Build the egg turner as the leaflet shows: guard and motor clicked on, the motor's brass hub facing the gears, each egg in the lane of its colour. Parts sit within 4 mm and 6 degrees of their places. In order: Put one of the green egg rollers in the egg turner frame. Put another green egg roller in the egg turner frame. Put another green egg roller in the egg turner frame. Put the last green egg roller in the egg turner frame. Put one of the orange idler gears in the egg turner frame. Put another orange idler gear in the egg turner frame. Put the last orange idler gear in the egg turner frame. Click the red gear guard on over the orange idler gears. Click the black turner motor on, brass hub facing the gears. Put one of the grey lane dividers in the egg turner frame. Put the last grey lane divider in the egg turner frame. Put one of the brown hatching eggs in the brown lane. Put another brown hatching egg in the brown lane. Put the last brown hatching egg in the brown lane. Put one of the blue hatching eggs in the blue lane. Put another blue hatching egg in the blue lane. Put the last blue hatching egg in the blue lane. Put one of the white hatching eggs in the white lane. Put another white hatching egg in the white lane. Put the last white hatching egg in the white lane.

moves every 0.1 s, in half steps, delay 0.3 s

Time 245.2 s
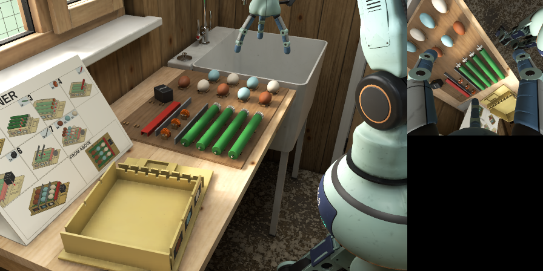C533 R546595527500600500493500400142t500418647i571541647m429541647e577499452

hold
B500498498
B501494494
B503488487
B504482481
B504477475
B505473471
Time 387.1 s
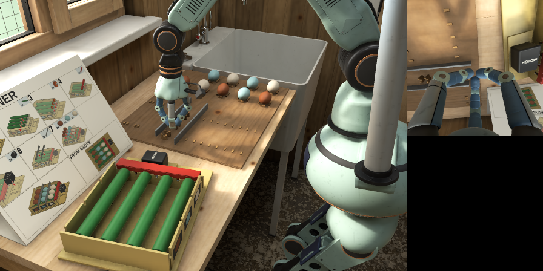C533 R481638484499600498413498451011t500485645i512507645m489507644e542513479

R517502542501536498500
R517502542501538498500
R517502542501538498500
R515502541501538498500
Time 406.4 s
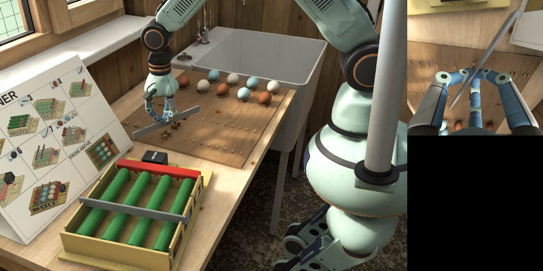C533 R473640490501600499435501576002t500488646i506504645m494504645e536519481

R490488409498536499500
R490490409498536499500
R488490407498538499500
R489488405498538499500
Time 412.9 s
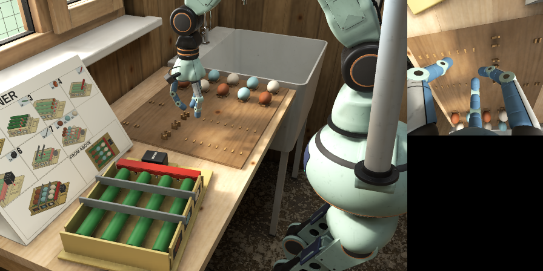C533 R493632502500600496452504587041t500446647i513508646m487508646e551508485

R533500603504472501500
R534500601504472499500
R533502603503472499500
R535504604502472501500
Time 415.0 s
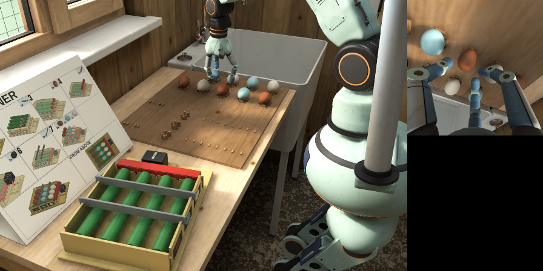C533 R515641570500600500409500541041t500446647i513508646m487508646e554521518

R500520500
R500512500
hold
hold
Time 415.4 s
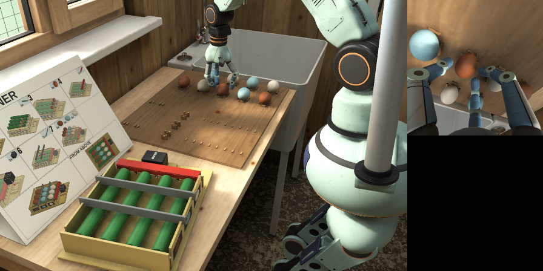C533 R516648570500600500409500541041t500446647i513508646m487508646e553524520

hold
Rt500509500i497498500m502498500
hold
Rt500509500m503498500
Rt500508499i497498500m503499500
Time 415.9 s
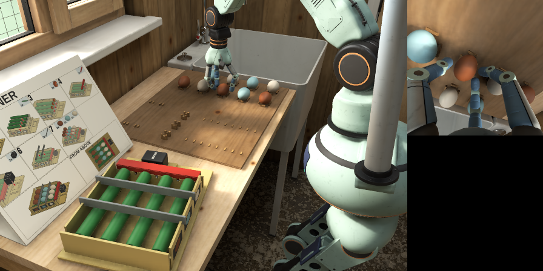C533 R516649570500600500409500541041t500446647i513508646m487508646e552525521

Rt500509499m503499500
R497500501t500510499
Rt500510499m502498500
Ri497497499
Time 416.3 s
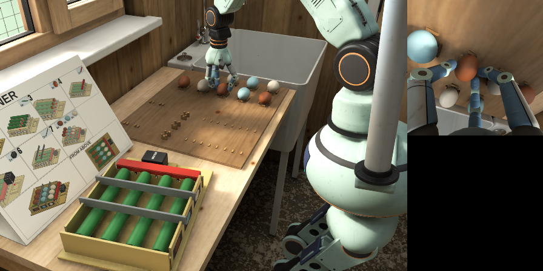C533 R516649570500600500409500541032t500454647i511506647m489507647e552525521

Rt500510498i497496498m502497499
Ri497495498
hold
hold
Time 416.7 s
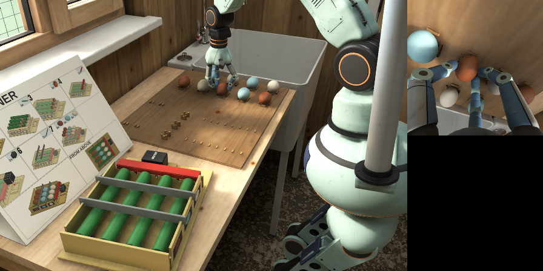C533 R516649570500600500409500541031t500455647i510507648m489507648e552525521

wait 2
R497492501
R497482501
R500472500
R503468499
R500478500
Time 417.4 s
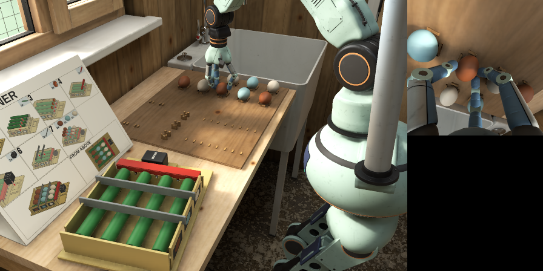C533 R515648570500600500409500541030t500456646i510507648m489507648e552524521

R500492500
hold
hold
R492486476500498500500
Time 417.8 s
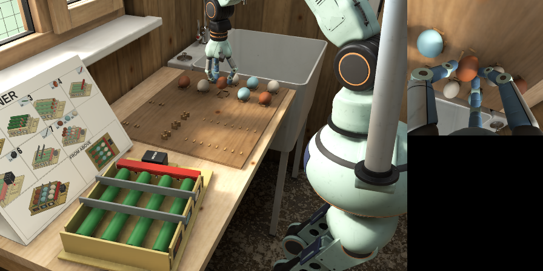C533 R515643570500600500409500541030t500456646i510507648m489507648e554521519

R479474450
R468474423499498502500
R463486408499496502500
R460490403499496502500
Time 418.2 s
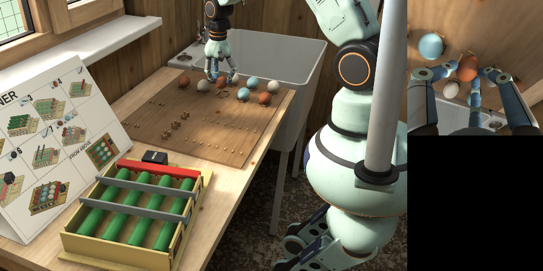C533 R514641567500600500409500541030t500456646i510507648m489507648e554520517

R459490401
R459488401499498502500
R459490401499496502500
R459490401499496502500
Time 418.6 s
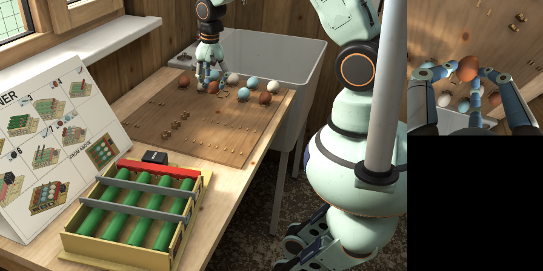C533 R506638547499600500408499539030t500456646i510507648m489507648e553514507

R459490401499498504500
R458490402497498503500
R459490401497496501500
R459490401499496502500
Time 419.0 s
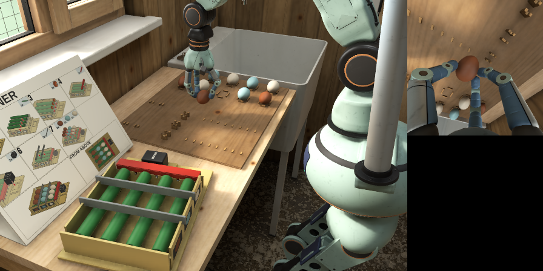C533 R496635523497600501407497537030t500456646i510507648m489507648e551510494

R459490401
R461490401499498502500
R460490403499496504500
R459490405497496503500
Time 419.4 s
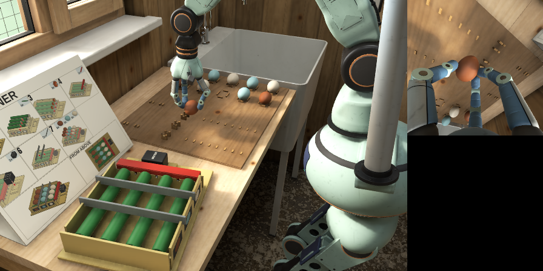C533 R488633504496600501406496535030t500456646i510507648m489507648e550509487

R459490405497496501500
R460490403
R459490401499498502500
R461490401499496504500
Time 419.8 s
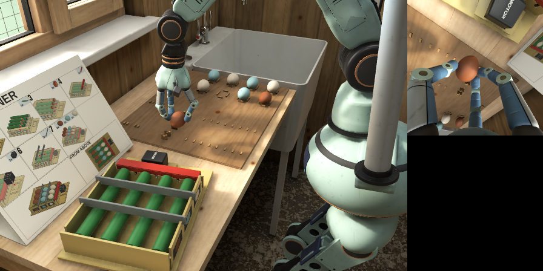C533 R479631483495600500406495533030t500456646i510507648m489507648e547509478

R459490401
R458490402499496502500
R458490402
R458490402499498502500
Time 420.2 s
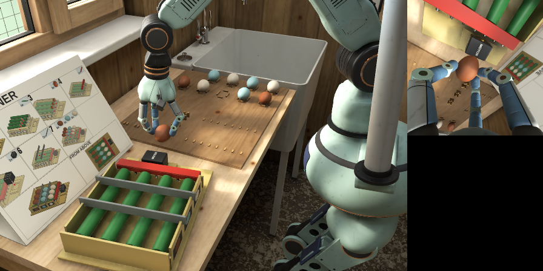C533 R470629461493600500405493530030t500456646i510507648m489507648e543512470

R460490403499496504500
R460490403
R460490403499496504500
R459490401
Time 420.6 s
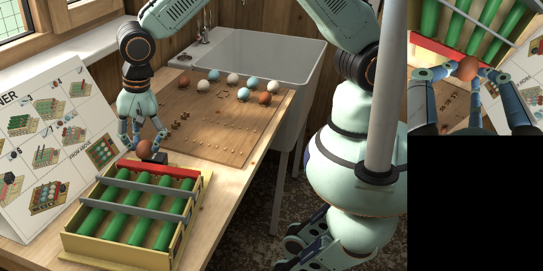C533 R461627440492600500404492528030t500456646i510507648m489507648e538517460

R459490401499498502500
R458490402499496502500
R461494406499496504500
R467514418
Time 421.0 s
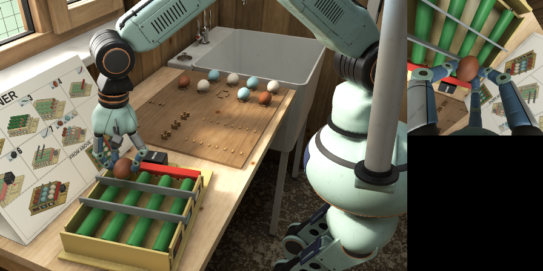C533 R452625418490600500404491526030t500456646i510507648m489507648e532525449

R475534440499498502500
R485546469
R495546490
R500528500
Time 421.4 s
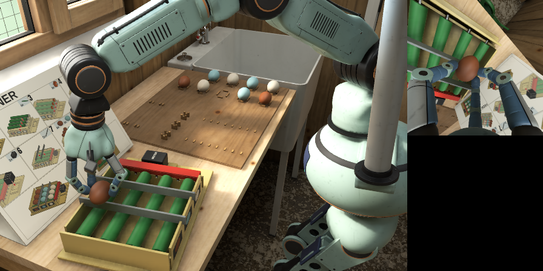C533 R444627398489599500403490524030t500456646i510507648m489507648e525541436

R501512503
hold
R500500500
hold
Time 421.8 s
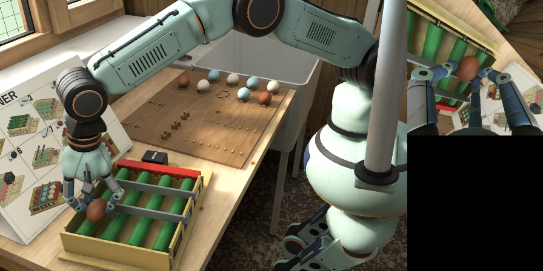C533 R443634397489599500403489524030t500456646i510507648m489507648e524544435

hold
R500516500
R500534500
R500536500498500499500
R498524499
R500512500
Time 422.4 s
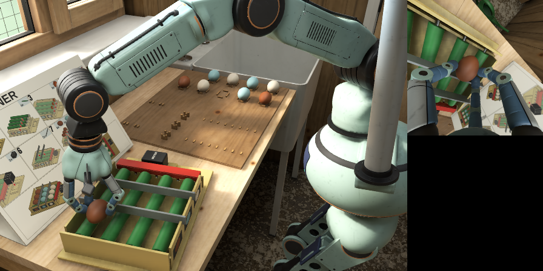C533 R443635397489599499403489524030t500456646i510507648m489507648e524545435

hold
hold
hold
Rt500490500i503502500m497500500
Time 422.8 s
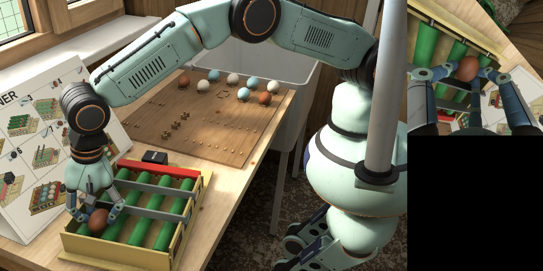C533 R443641397489599499403490524030t500456646i510507648m489507648e522547435

Rm496499500
Rt500490500m496498500
Rt500494500m496499500
Rt500499500i499500500m496500500
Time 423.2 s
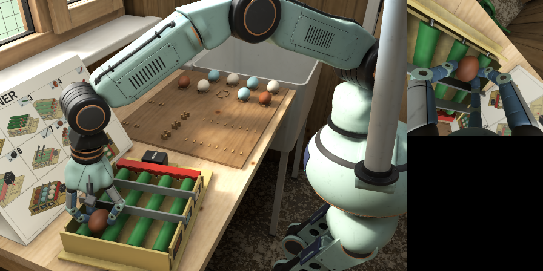C533 R443641397489599499403490524032t500455646i511508648m489508648e522547435

Rt500501500i499499500m497501500
Rt500502500m499502499
Rm501503499
Rt500501500m503502499
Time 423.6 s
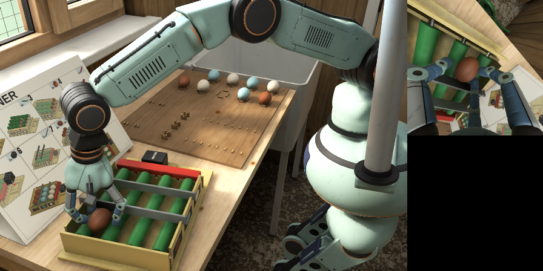C533 R443641397489599499403490524043t500445646i513509648m484507648e522547435

Rm504500499
Rm502498499
Rm501498500
hold
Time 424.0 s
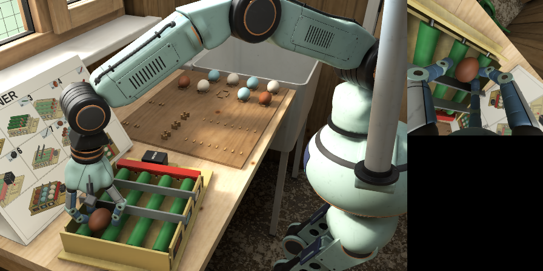C533 R443641397489599499403490524042t500446646i512508648m485510647e522547435

R501492503m500499500
R503470503
R510450514
R531452545500502500500i501500499
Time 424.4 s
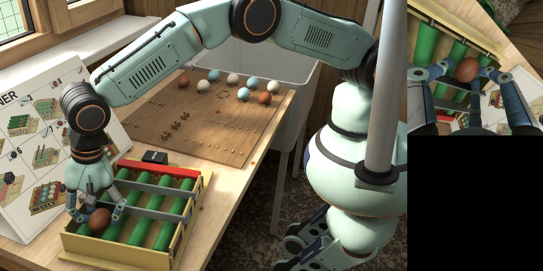C533 R443641397489599499403490524040t500447646i512508648m487508647e522547435

R550466573501504498500t500499500
R558478587
R562488590501502498500i501500500
R562496590501504496500
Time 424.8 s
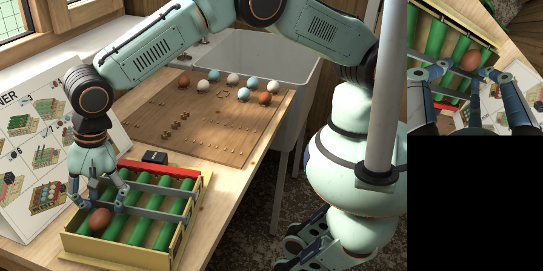C533 R446633401489599499404489524039t500447646i512508648m487508646e526538438

R563498590501504496500
R562500590501504496500
R565500593
R562500590501502498500
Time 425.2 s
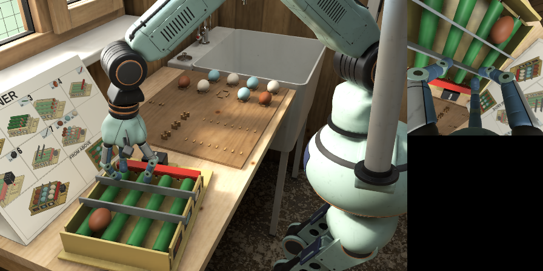C533 R460629420490599499404490527040t500446646i513508647m487508646e535522450

R562498590501504496500
R563500592499504496500
R562500590499504496500
R562500590
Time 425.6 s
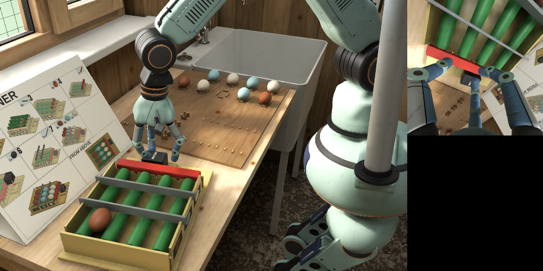C533 R473629440491600499405491528040t500446646i513508647m487508646e544512460

R562500590501504496500
R563498590
R563498592
R563500592501504498500
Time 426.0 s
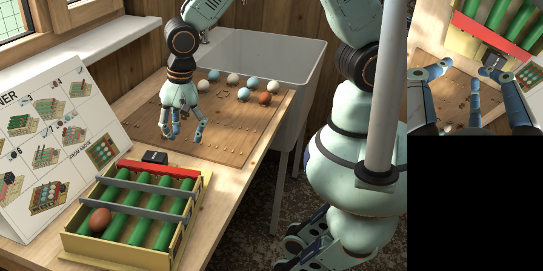C533 R487629460493600499405494531040t500446646i513508647m487508646e552505469

R562500590501504496500
R562500590503504497500
R562500590503504497500
R563500592
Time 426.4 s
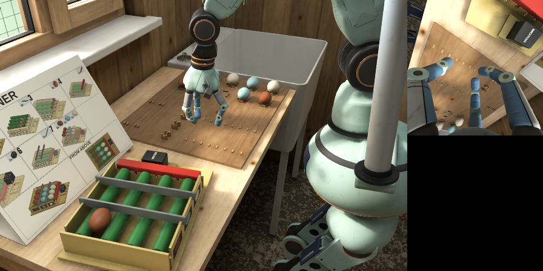C533 R501629480494600499406495533040t500446646i513508647m487508646e561501476

R561500592501502496500
R563500592501504496500
R561500592
R561500592501502496500
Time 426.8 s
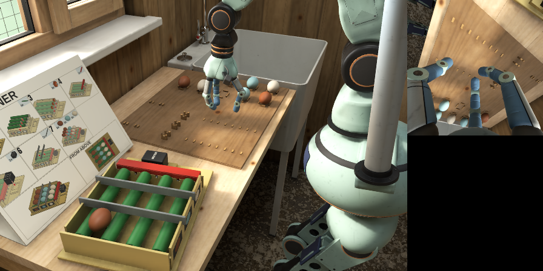C533 R516629502496600499407496535040t500446646i513508647m487508646e570498483

R561500592501504496500
R563500592501504496500
R561504592
R559510591501504496500
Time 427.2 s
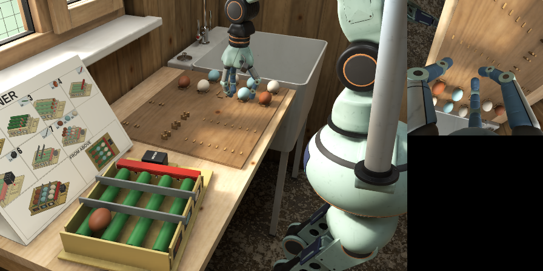C533 R528629519497600499407498537040t500446646i513508647m487508646e572498486

R557516586
R550524579503502497500
R541534563503502497500
R526542541
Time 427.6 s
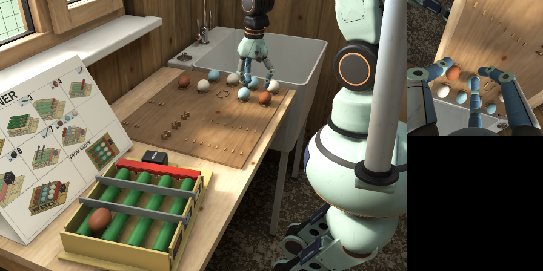C533 R543630541499600499408499540040t500446646i513508647m487508646e574500497

R515540524
R506526513
hold
hold
